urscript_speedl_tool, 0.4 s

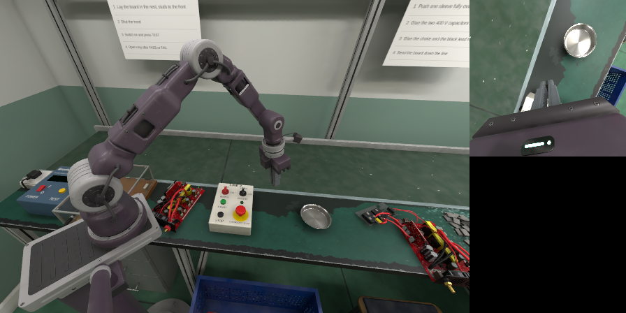R 150 500 504, 17 98 7, 45 -2 -89, 6. Camera 1400, 0 61 79, 100 0 0

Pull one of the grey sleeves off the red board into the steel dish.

speedl(in_tool([0.169, 0.150, 0.068, -0.05, 0.09, 0.34]), a=5)
rq_move(255)
